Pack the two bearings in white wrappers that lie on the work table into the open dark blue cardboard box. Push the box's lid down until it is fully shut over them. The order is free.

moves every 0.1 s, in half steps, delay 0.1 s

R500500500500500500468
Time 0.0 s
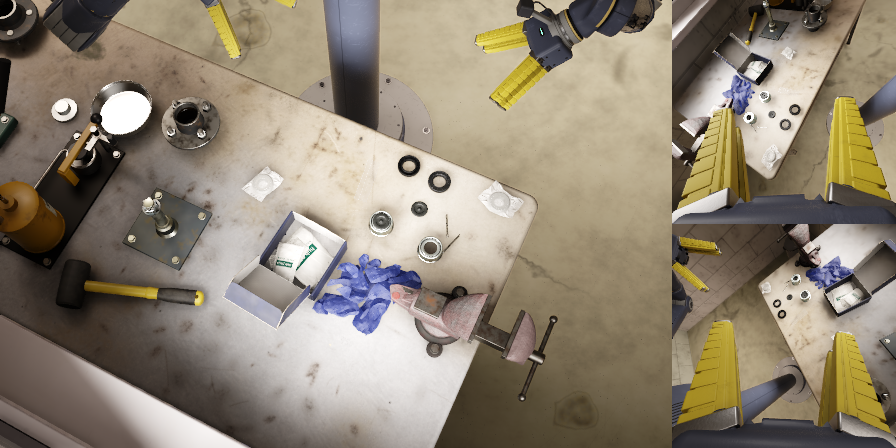C569 R459778447561568459422542454110e361798472 L561801434422560483490514598110e644828491

R499504498501504502500
R498512493503508505500
R495522486506516508500
R493532480510522511500
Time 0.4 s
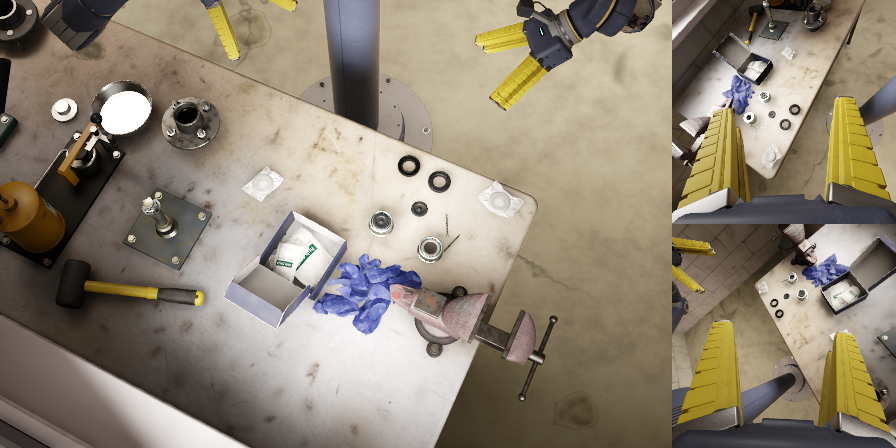C569 R459780446558570457419541458109e361797471 L561801434422560483490514598110e644828491

R493538480511528513500
R493542480513530516500
R492544484513532516500
R491546485513532516500
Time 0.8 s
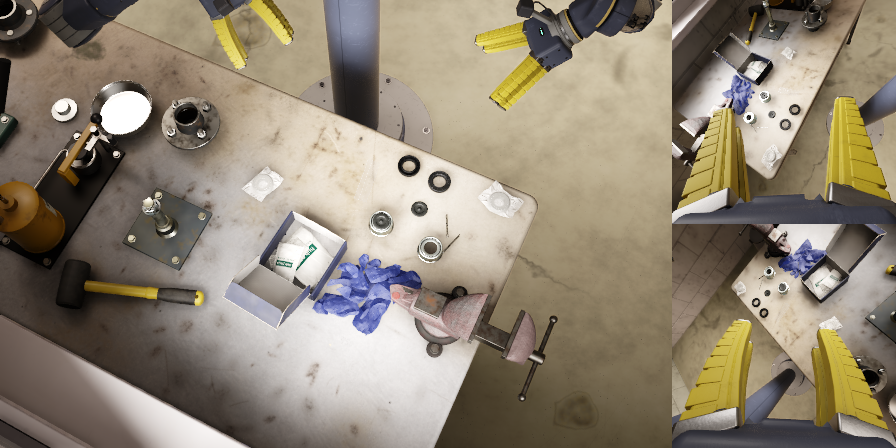C569 R458788442541578454409536479079e362792470 L561801434422560483490514598110e644828491

R490550489512534517500
R490554489512534517500
R489562487511534515500
R485570484509534515500e511472490
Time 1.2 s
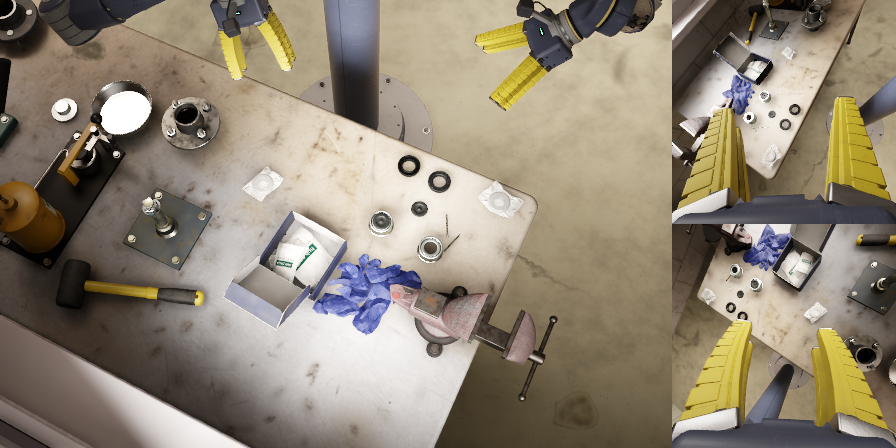C569 R456799439520586454403525505079e365786467 L561801434422560483490514598110e644828491

R484580480506534516500e508462494
R484588473504534516500e513460491
R483596469502534515500e517468488
R482600465501532513500e523474483
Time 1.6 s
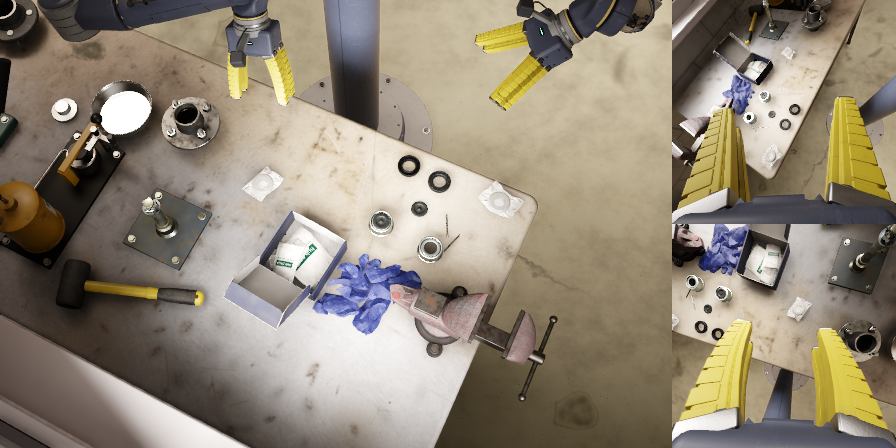C569 R452817434499589455406514530079e368780465 L561801434422560483490514598110e644828491

R482602467499530512500e530480481
R482604467499528512500e535484476
R484604465497528512500e544488472
R484604465495526511500e551492469
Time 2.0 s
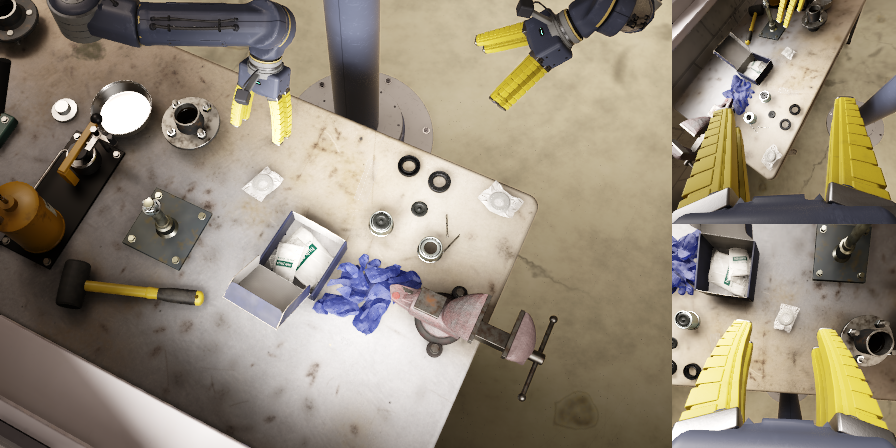C569 R448839427481588457414506551079e374775461 L561801434422560483490514598110e644828491

R485598468495524511500e555494468
R484592471496524509500e557500469
R487576476498520508500e545514476
R492556482499514506500e529526484
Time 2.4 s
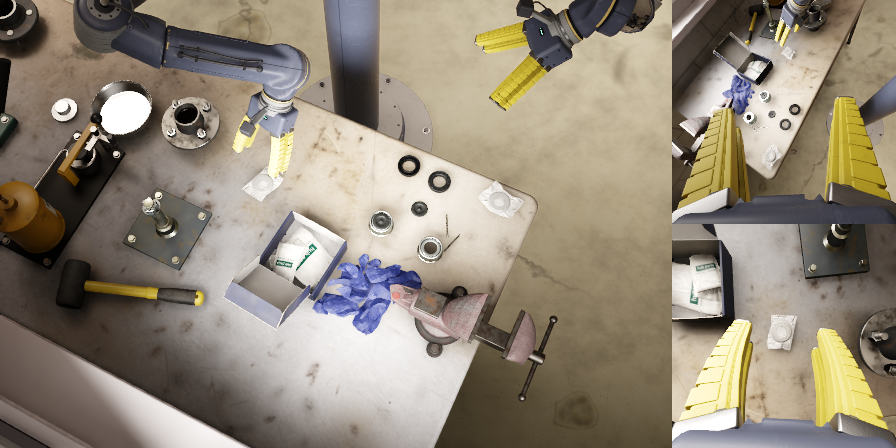C569 R445859420466585459424501565079e385774454 L561801434422560483490514598110e644828491

R497534489e515522491
hold
R500502500500500500500
hold
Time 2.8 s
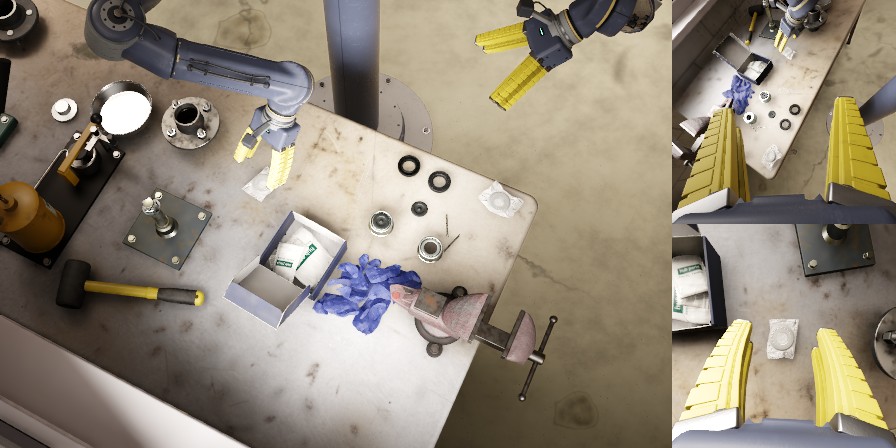C569 R444865418462584460427500569079e389778452 L561801434422560483490514598110e644828491

L500500500500500500468
R497510497 L500504498502496499500
R493526494 L501508496505492497500
R490542489 L504514493507486496500
R489552487 L505520489510478492500
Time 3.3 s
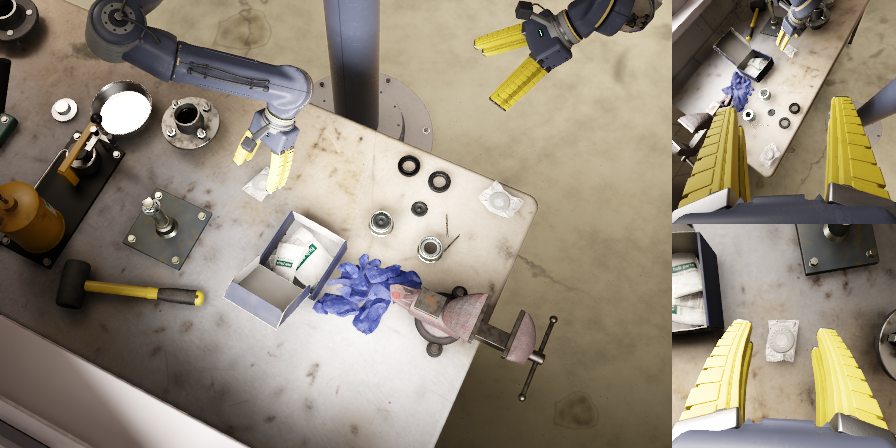C569 R443869417462584461428500569079e389780452 L561803434423561482486512598099e644828492

R490554489 L505526487513472491500
R493548494498500500460 L506528485513470489500
R498532500498500500460 L508530485515468489500
R500512500500500500460 L508528485515466489500
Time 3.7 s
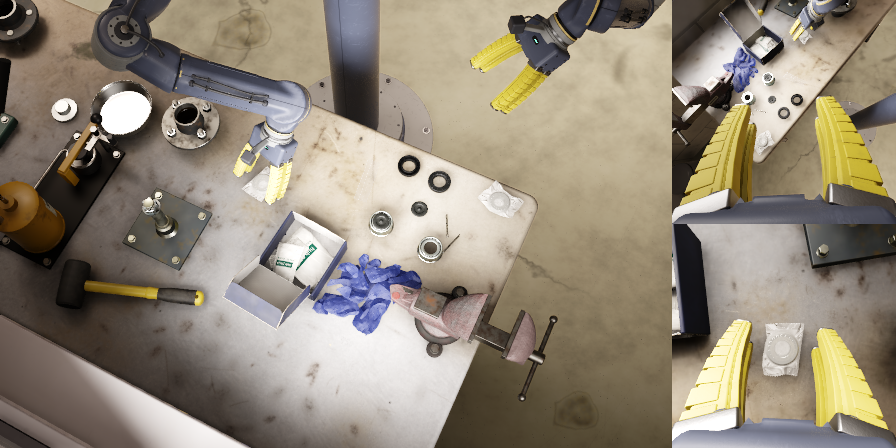C569 R441879415462584460428500569079e389788452 L562808431432569473467504594078e646826493

L508528485515466489500e501490494
R500498500500500500460 L507528487515468489500e499490489
R500500500500500500468 L507528487515468489500e499486485
L507528487516468487500e500482484
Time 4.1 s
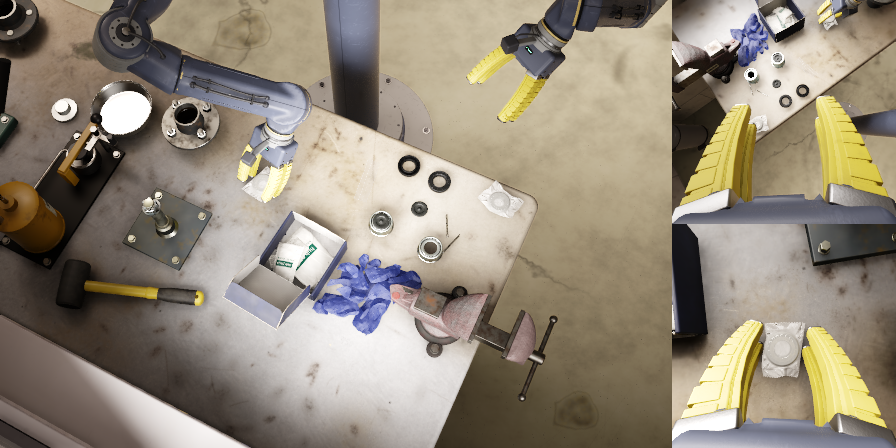C569 R441880415462584460428500569048e389789452 L564814428445577467445497584078e646824492

L508528485515468489500
L508528485515468489500
L507528487515466489500
L508528485515466489500
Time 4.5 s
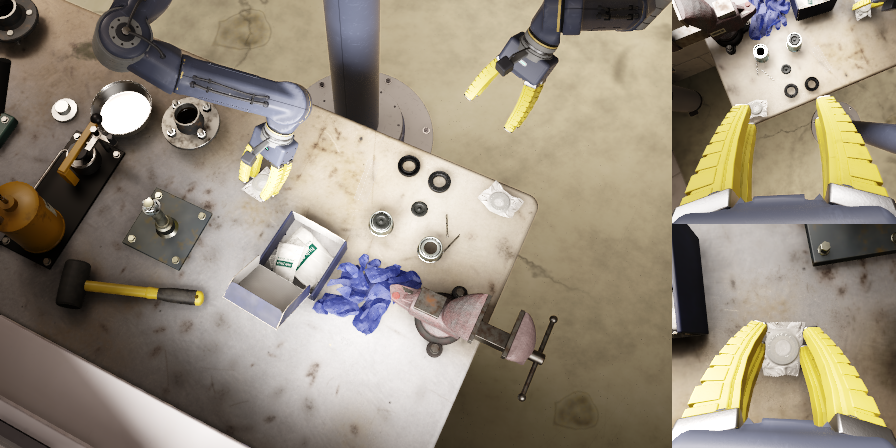C569 R442880415462584460428500569044e389789452 L565820425460584464427494568078e646821488

L508530485513466491500
L508530485511466490500
R500492500 L506532485511466490500
R500476500 L506532483510464492500
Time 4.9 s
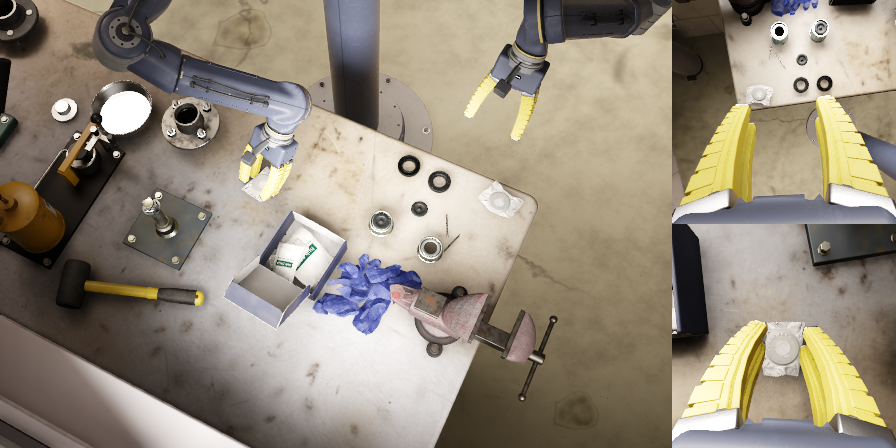C569 R442880415462584460428500569044e389789452 L567826422475590464412494547078e644818484

R500450498 L508534483508464492500e491488479
R500428498 L510534486508464492500e496480483
R510422478500498500500 L510534484506464493500e496480483
R523432450500494500500 L508534483503464495500e494484482
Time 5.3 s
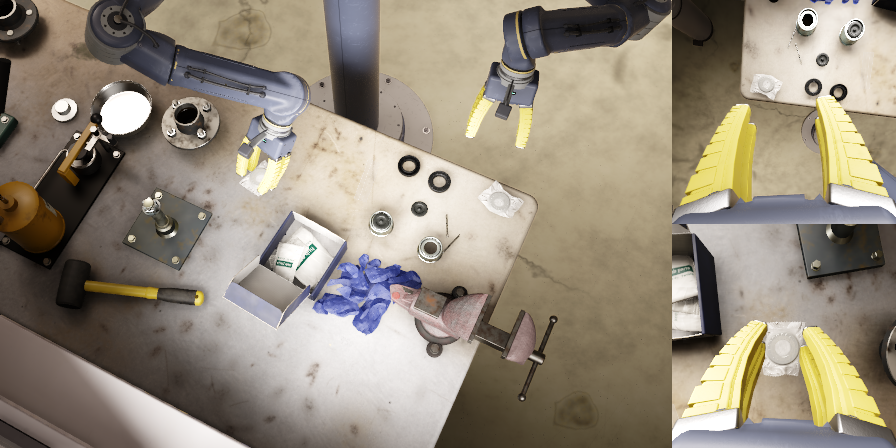C569 R442868415462584460427500569044e388782452 L569834418490593466402497521078e642816479

R535456424500492500500 L509534482501464494500e492486482
R543482410500490500500 L509534482500462494500e492488482
R545500404500488500500 L508536483497462495500e492486484
R547504402498488500500 L508536483497464495500e496474483
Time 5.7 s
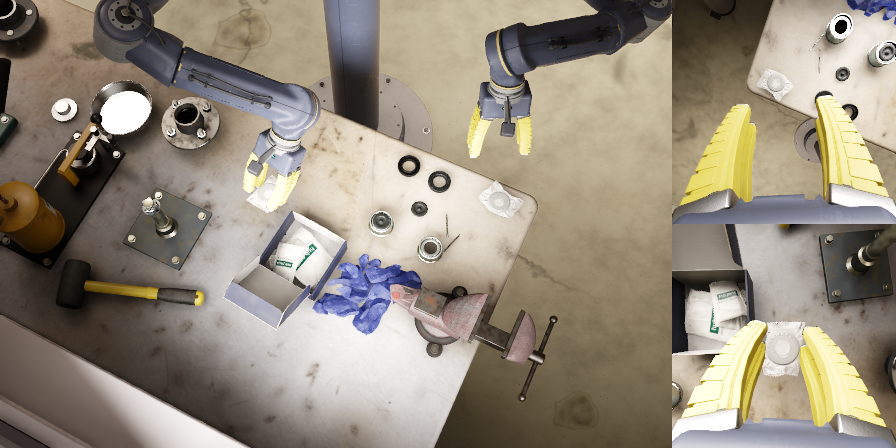C569 R449861398465584459423499564044e394777450 L571841415503594465400501494078e641813475

R547504402498488500500 L509534482495464495500e499458479
R545504400498488500500 L509534482493464496500e498448477
R544504406498488500500 L506534483491464496500e496446476
R540506415498488500500 L508534485491464496500e491444471
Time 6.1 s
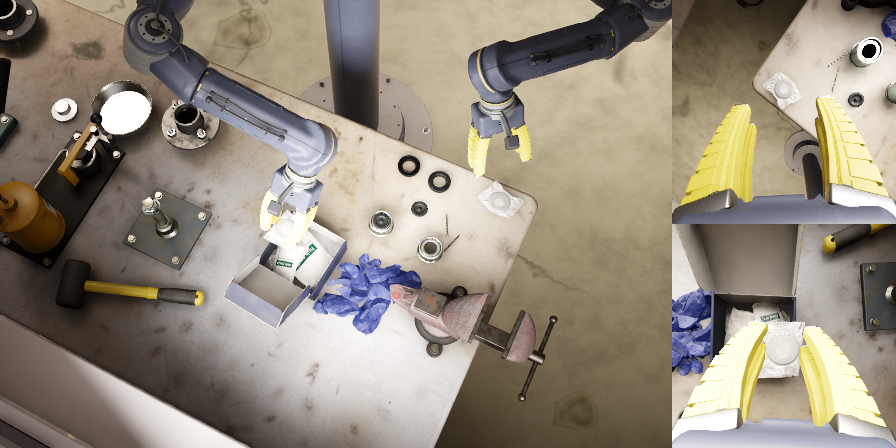C569 R459862378468584456419499558044e407781445 L572849411516592464406504468078e640805471

R532504430496490499500 L508534483489464495500e483444467
R523502448498494500500 L508534483488464497500e478448466
R514502470498496500500 L508536483490464498500e472452462
R507502487 L508536483491464496500e466460461
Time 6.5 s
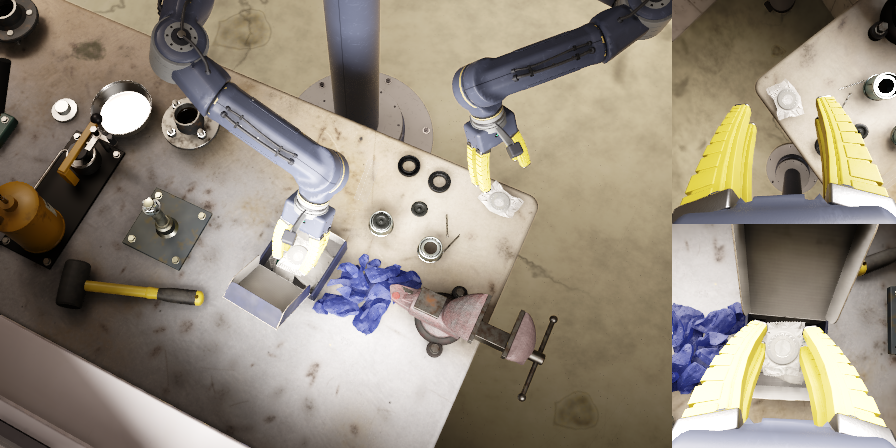C569 R465862364471584454416499554044e418785443 L574856407529588463418503444078e636794464

L508534485491466496500e464470462
L508530485491470496500e466480465
L507526487493474496500e470488472
L504520493495480497500e476494480
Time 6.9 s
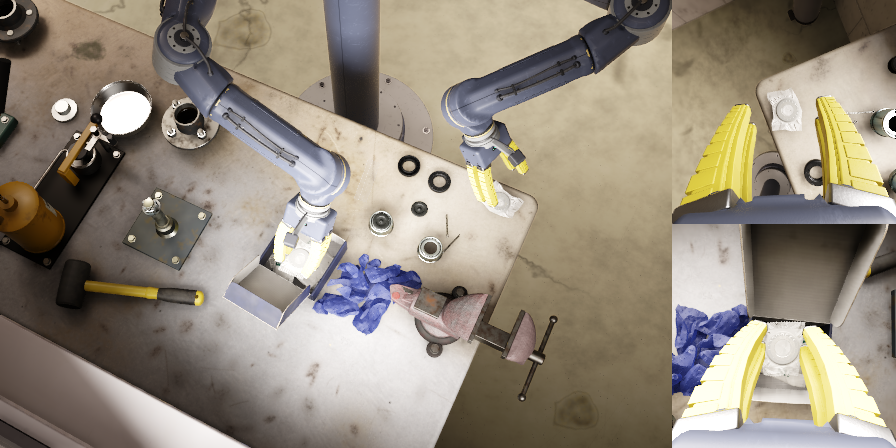C569 R465863364471584454415500553044e419786443 L576863404540585465433501426078e629787456

L501512496496488499500e486498488
L500504498
hold
hold
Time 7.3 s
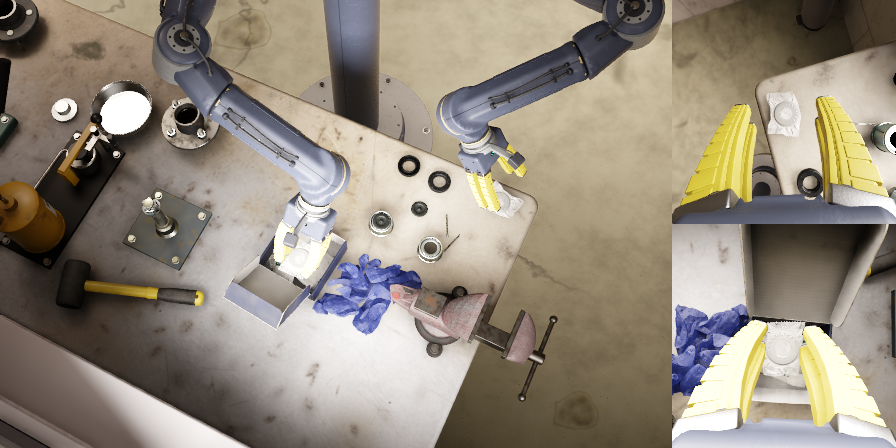C569 R465863364471584454415500553044e419786443 L576865403543584466439500421078e626786453

R500502500 L500502500
R502514500 L505516495e497500497
R502530500 L510534492e491498494
R502546500 L513548489500498500500e486498488
R502552500 L513554489e486508490
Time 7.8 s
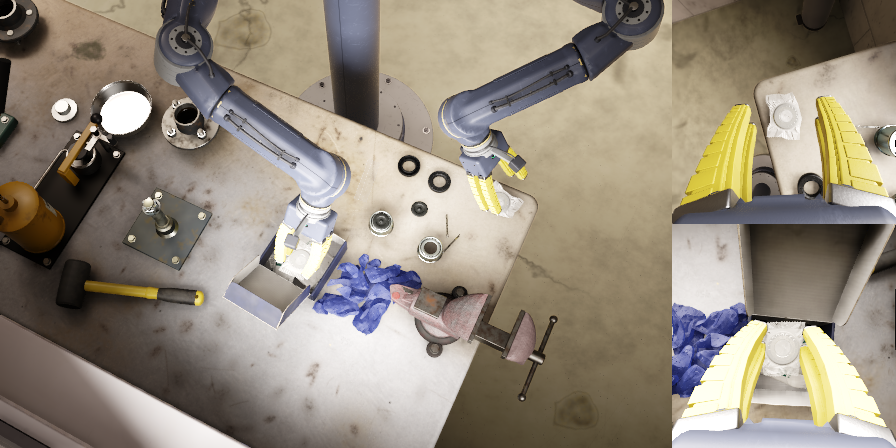C569 R466866364471584454415500553044e419788443 L577869402543584466439500421078e625786452

R502546500 L508552492
R500536500 L505542497
R498518500 L502524500
L500508500
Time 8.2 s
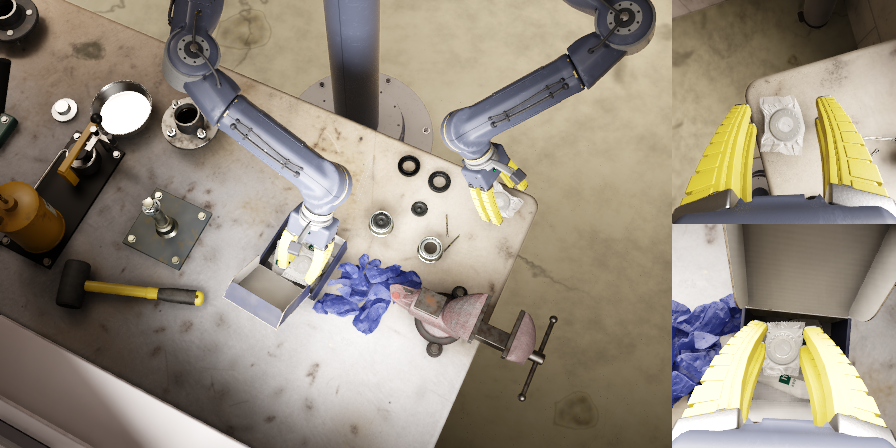C569 R466875363471584454415500553044e421795443 L579879400544584467440500420078e623790451

R500500500
R500500500500500500512 L500500500500500500460
L500500500500500500460
L500500500500500500460
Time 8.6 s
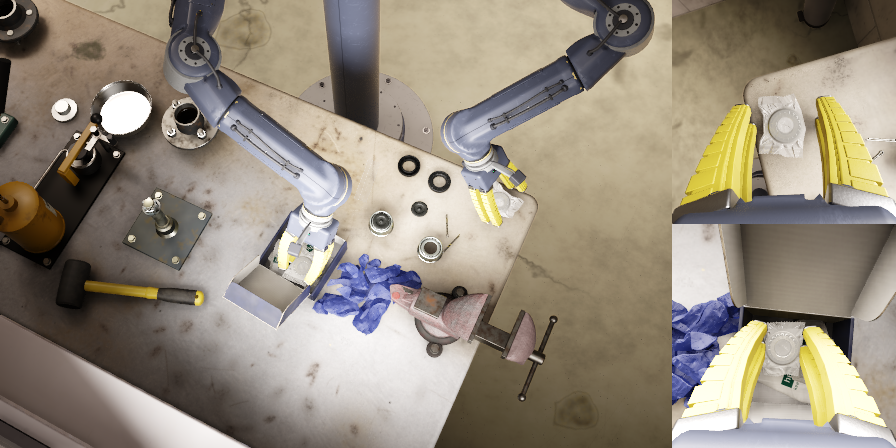C569 R466876364471584454415500553044e421796443 L579880400544584467440500420078e623790451

hold
hold
L500500500500500500462
hold
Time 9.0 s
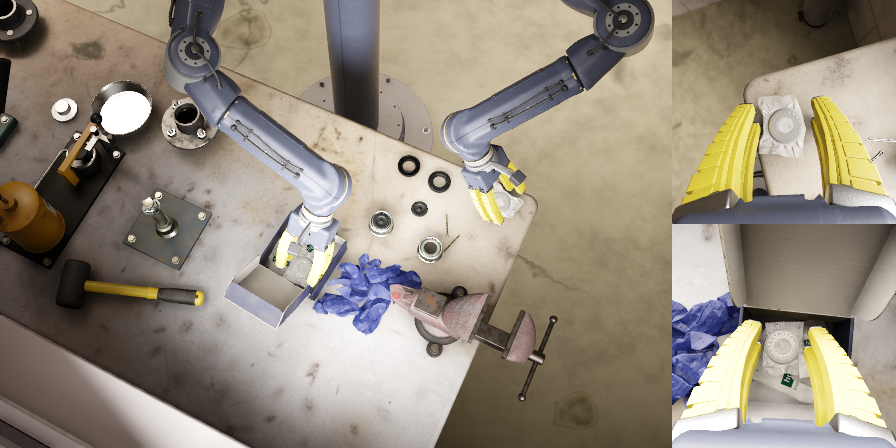C569 R466876364471584454415500553057e421796443 L579880400544584467440500420063e623790451

hold
hold
hold
hold
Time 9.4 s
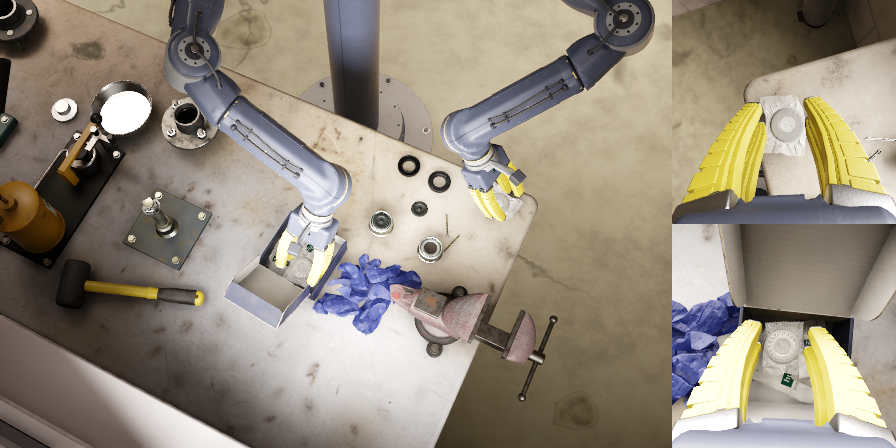C569 R466876364471584453415500553057e421796443 L579879400543584466440499420050e623790451

hold
R500498498 L501508502
R500484500 L501494502
R500462500 L501474502
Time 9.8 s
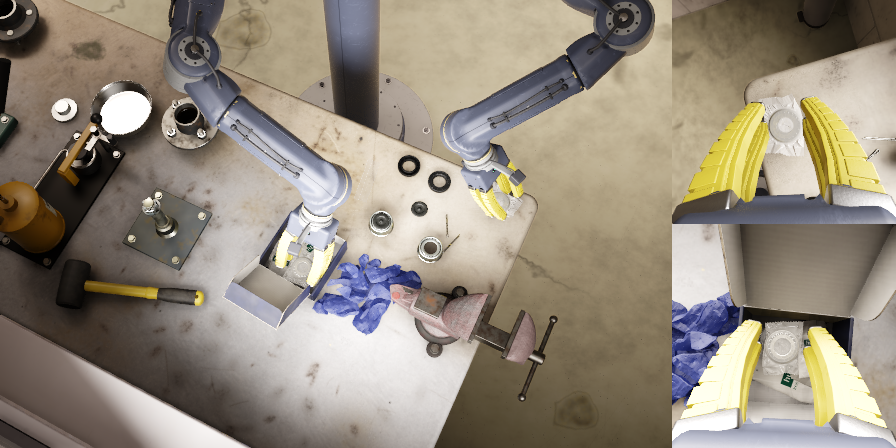C569 R466876364471584454415500553057e421796443 L579879400544584467439500420044e623789451

R495436503500498500500 L500444500
R488420507500496500500 L492422498500502500500
R463422524498488500500 L466424489502512500500
R452446529496484499500 L450446485502516499500
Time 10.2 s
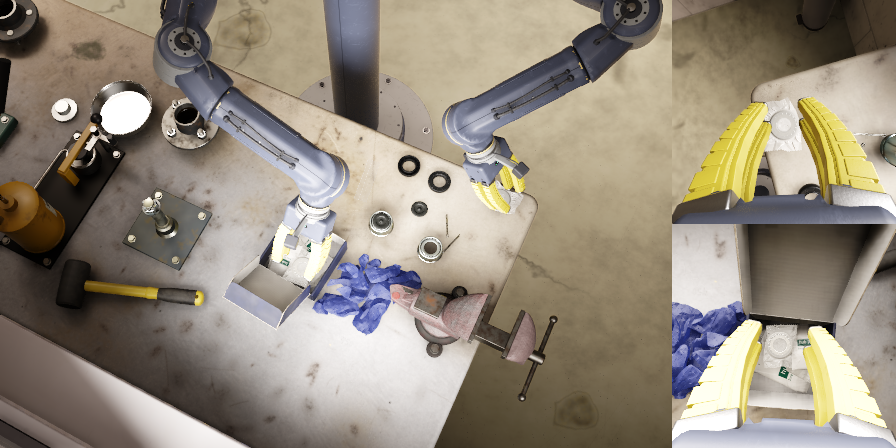C569 R465864364472583453414500552057e417787443 L579869400543584466439499421037e625784452

R465478518498490500500 L465476491
hold
R504500501 L504502499
hold
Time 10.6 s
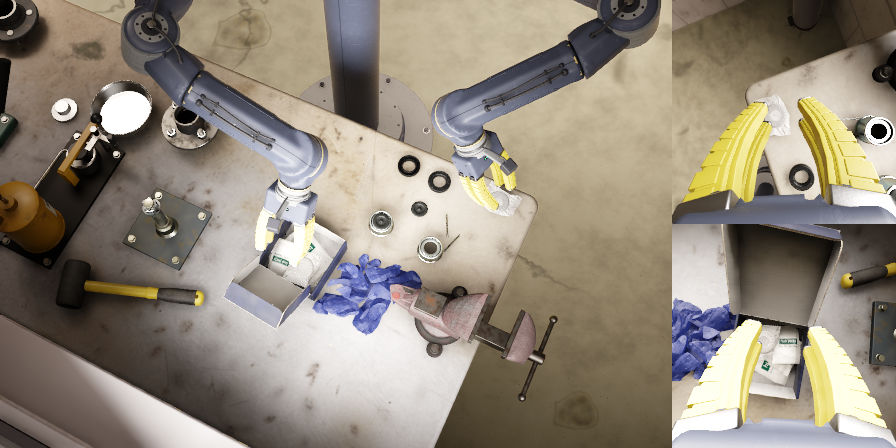C569 R458857368476583449411501545057e406781446 L572862398541584464434500425037e622780449

R498500500500500500540 L500500500500500500540
R492496506500496500540 L506508501500496500540
R478488515498490500540 L511516505500492500540
R454478526496484499540 L513524505500488500540
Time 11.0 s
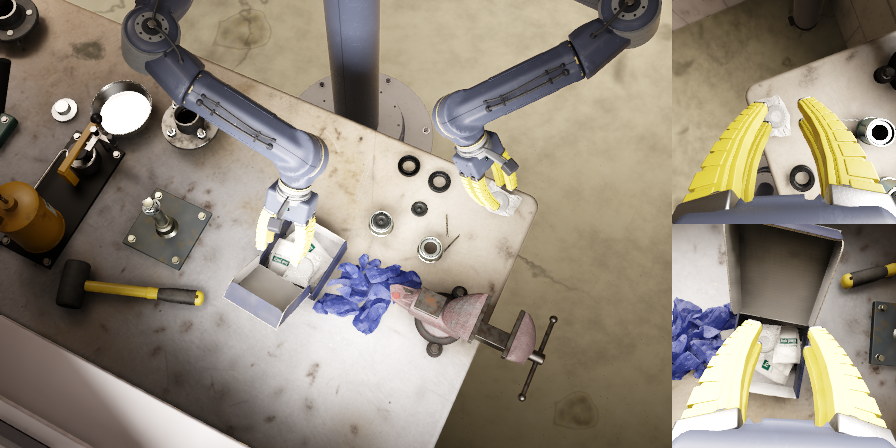C569 R458857369476583449410501544057e405781446 L573862398542584464435500424037e622780450

R437470536494476500540 L517526506500486500532
R428468534494470500540 L517528506500486500500
R426470523494466500500 L517528506500486500500
R432476502494464500500 L515532506500488500500
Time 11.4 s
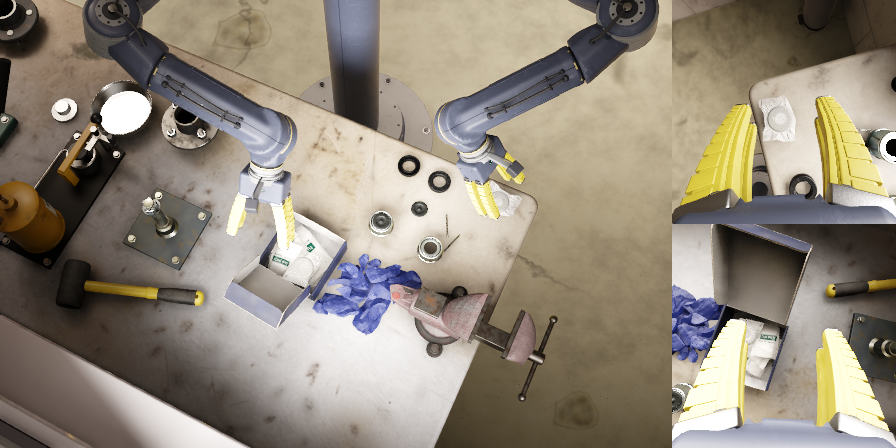C569 R446851375485580442404502529096e386777453 L576867400545584469442500419077e622783450

R438482483492462500500 L509534504498492500500
R446488468492462498500 L506536501498496500500
R452494459492462498500e452510535 L502536500500498500500
R454498452492462500500 L500534500
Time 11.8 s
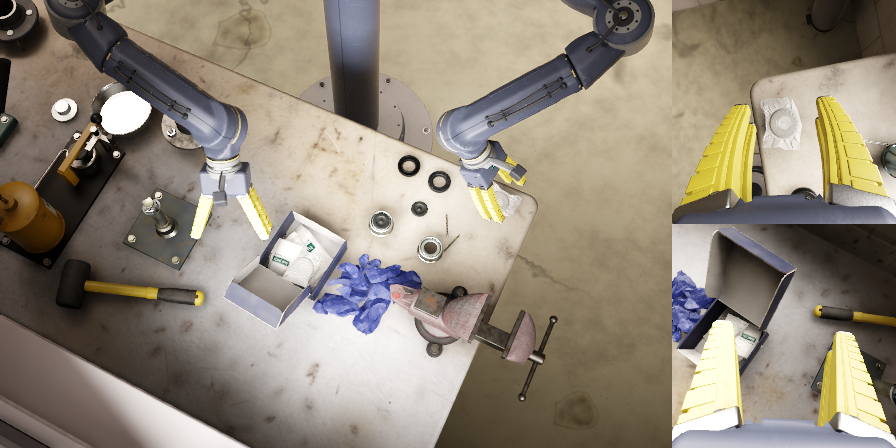C569 R433847373501577436400503502110e369778464 L578874400547584471447500415081e622788450

R453500447492462500500 L500532500500500500460
R452506443492464500500 L502522500500500500460
R449510438492466500500 L500510500500500500460
R449516438492472498500 L500502500500500500460
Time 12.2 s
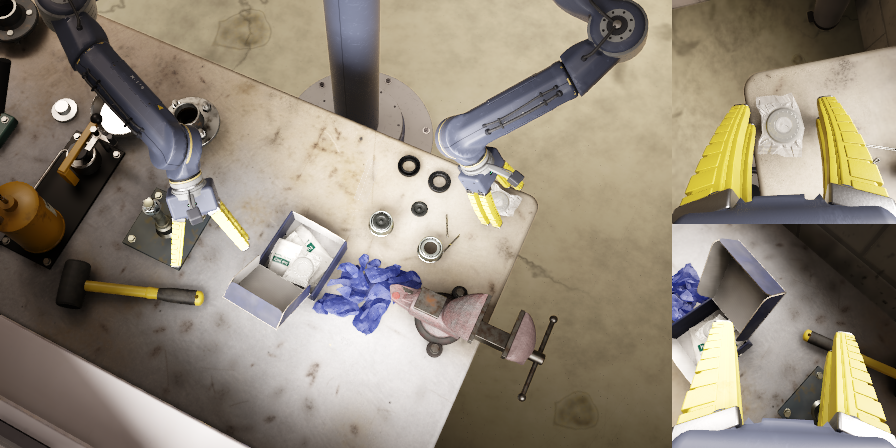C569 R423847362519574435403502475110e364780468 L578881400547584471448500415079e621792449

R448522437494476499500 L500500500500500500463
R449530438496480501500
R454534437496484501500
R474544440496486501500
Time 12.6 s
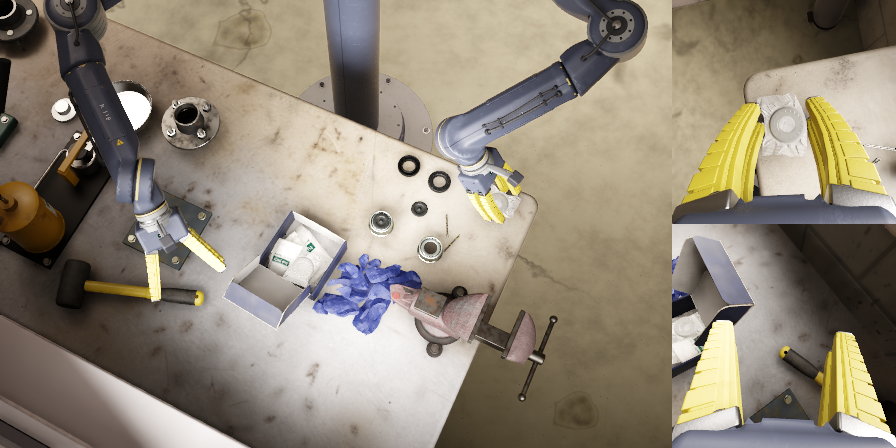C569 R412851348531571437410501457110e367789465 L578881400547584471448500415055e621792449

R501554447496490501500
R531560456
R548560466
R549552475500500500500
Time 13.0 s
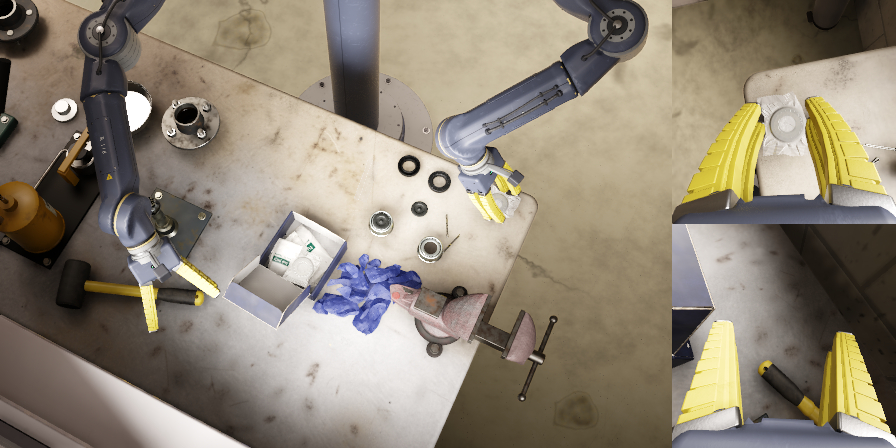C569 R411861337536569438413500450110e381801458 L578881400547584471448500415054e621792449

R540540481
R526526488
hold
hold
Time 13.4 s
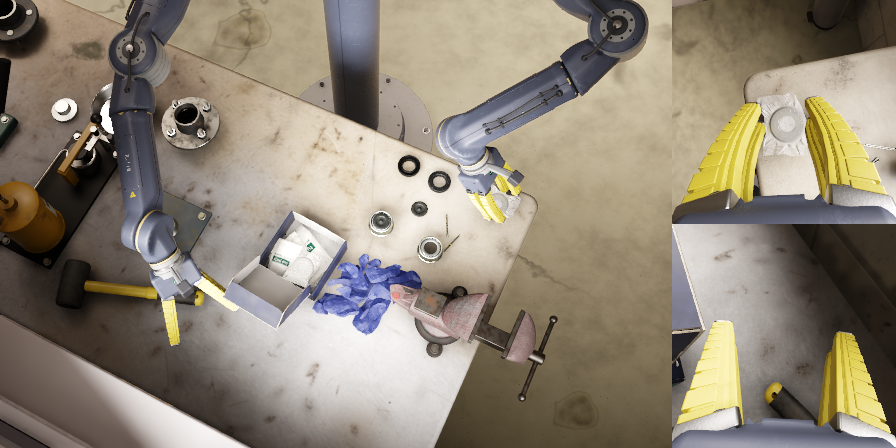C569 R419870333536569438413501450110e393808453 L578881400547584471448500415054e621792449

hold
L500500500
L502488500
L500470500
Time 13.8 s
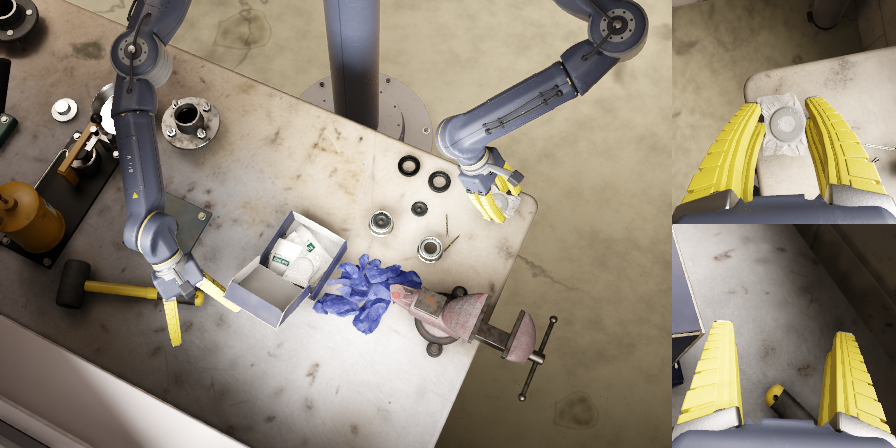C569 R419870333536569438413500450110e393808453 L578881400547584471448500415054e621792449

L500450500
L497432497500502500500
R500500500 L479422495500508500500
L457424489500514500500e483448487
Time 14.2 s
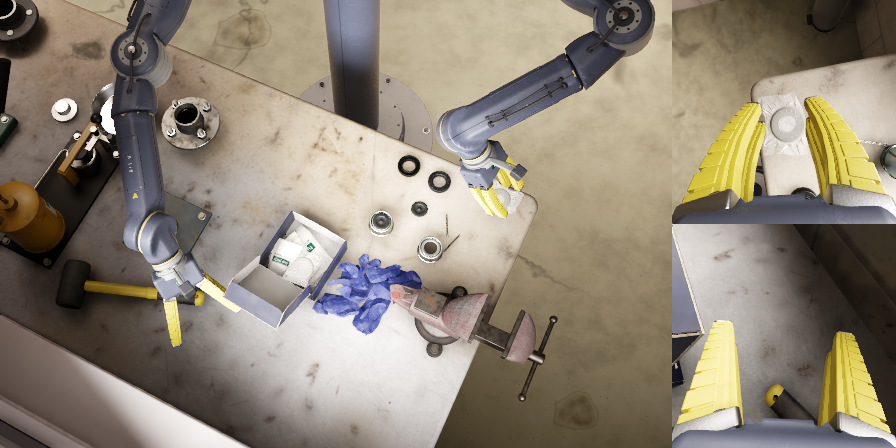C569 R419870333536569438413500450110e393808453 L578871400546584471447500415053e622786450

L431450481500524500500
L411478476500532500500
L403498476500536500500
L403500474500538500500
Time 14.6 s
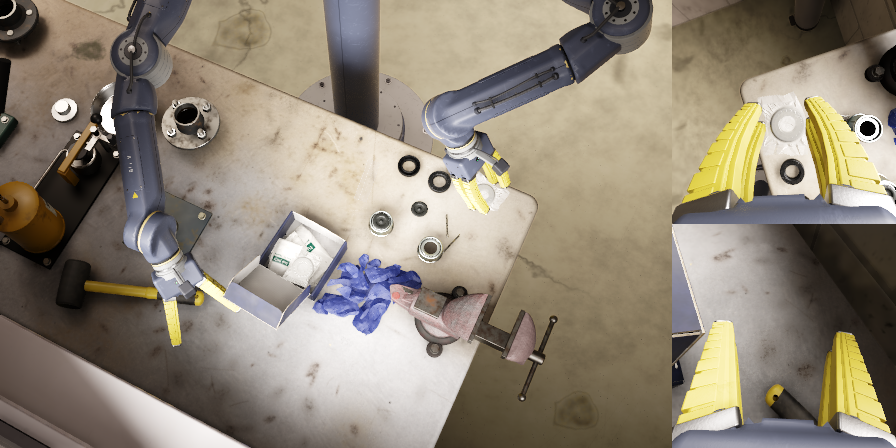C569 R419870333536570438413500450110e393808453 L565860397541584464434500425053e616779445

L407502475500538500500
L407502475500538500500
L409502477500536502500
L411500478500536502500e454502478
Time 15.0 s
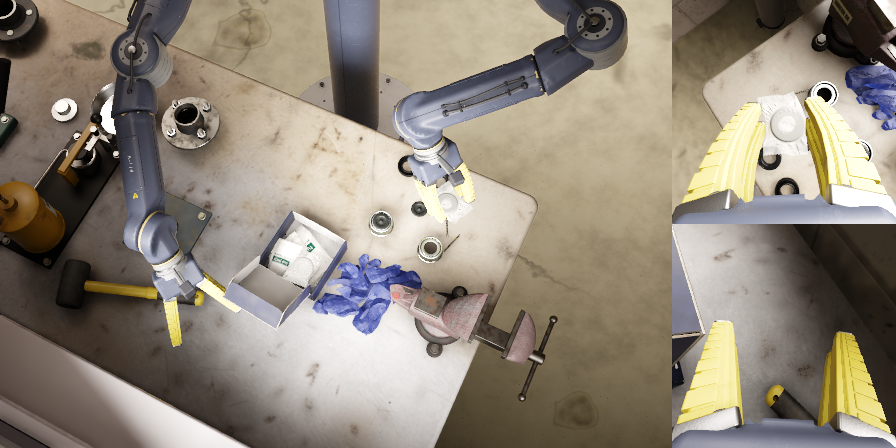C569 R419870333536570438413500450110e393808453 L545861391530583454416501446053e605780439

L411500478500538502500e455502481
L409500477500538500500e455504481
L411502478500538500500e457508483
L413502476500536502500e458510485
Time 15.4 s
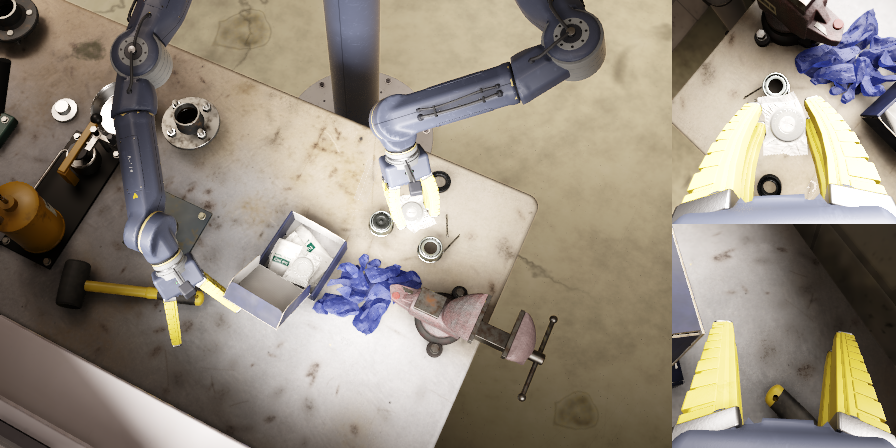C569 R419870333536570438413500450110e393808453 L526861387517584448405501470053e595781434

L413502478500536502500
L411500478500538502500
L409500477500538502500
L411502478500536500500
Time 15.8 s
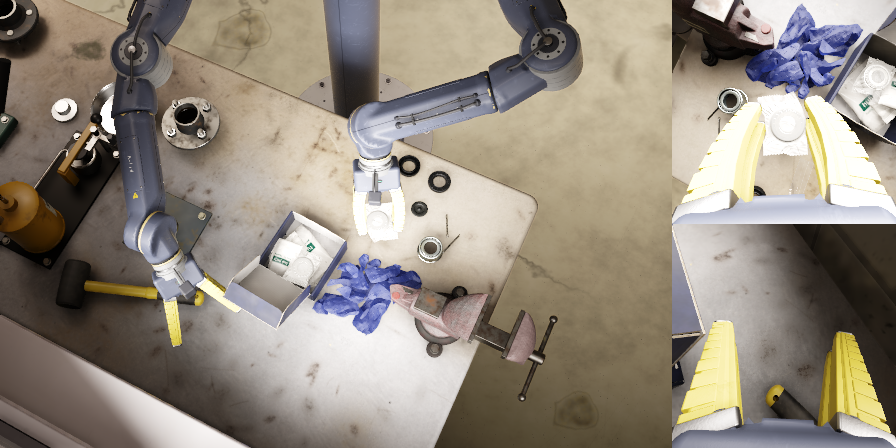C569 R419870333536570438413500450110e393808453 L507862382502584445400500497053e585783431

L409502477500538500500
L407500477500538502500e451508490
L409500477500536502500
L409500477500536502500
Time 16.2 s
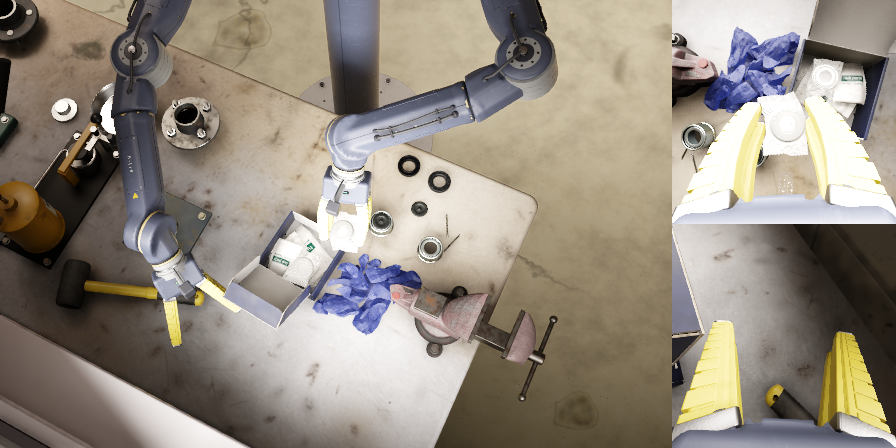C569 R419870333536570438413500450110e393808453 L487862377488584447403500524053e574786428

L411500478500534502500
L418500480500530502500
L436500484500524500500
L456500487498518500500
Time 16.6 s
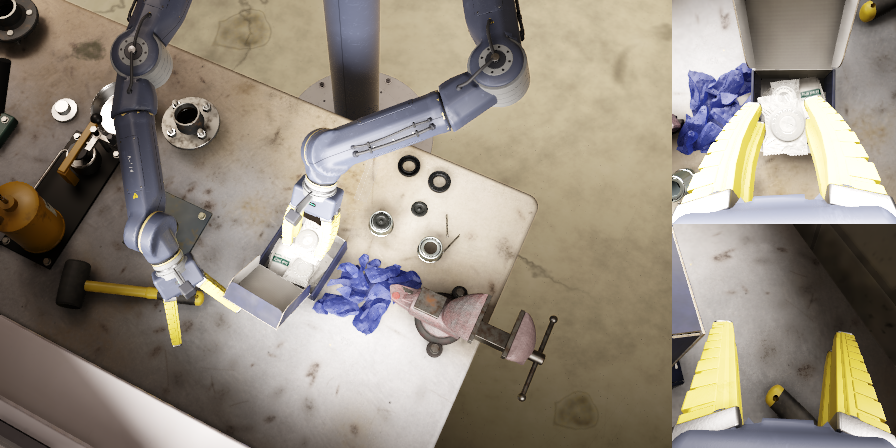C569 R419870333536570438413500450110e393808453 L469862372475584452411500546053e562789427

L479500493
L494500499500502502500
hold
hold
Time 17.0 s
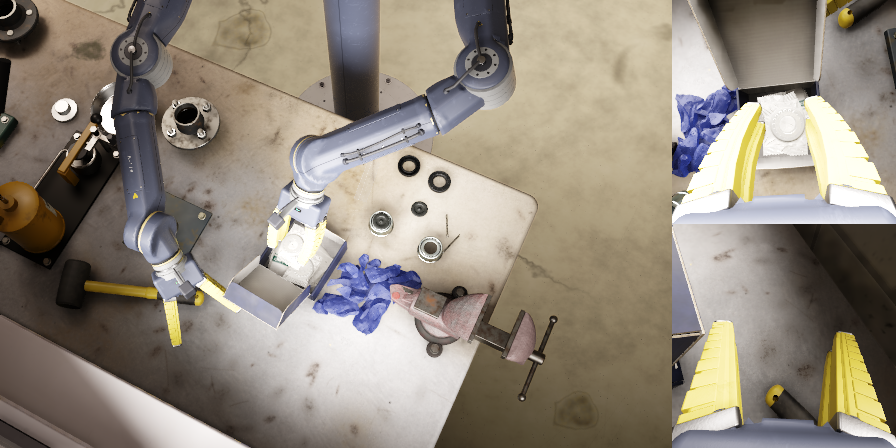C569 R419870333536570438413500450110e393808453 L463862371471584453415500553053e558790427

L500514500
L500526500
L502538500
L502540500
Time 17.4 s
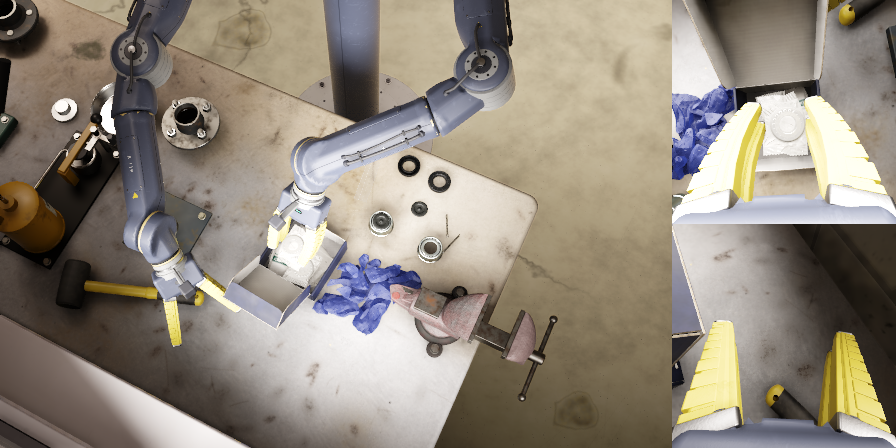C569 R419870333536569438413500450110e393808453 L463865371471584454415500553053e558792427

L500538500
L498530500500500500511
L500516500
hold
